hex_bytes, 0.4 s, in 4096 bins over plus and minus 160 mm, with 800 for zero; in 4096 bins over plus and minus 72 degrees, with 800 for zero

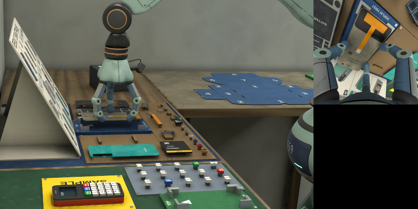R -91 391 1317, 0 100 0, 27 0 -96, 74, tips 0 -51 146, 36 24 146, -34 22 146. Base. Camera 435, 1 26 96, 100 -6 0

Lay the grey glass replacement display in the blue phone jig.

7EE7FD866814801800958800800800800800800800800800800800800
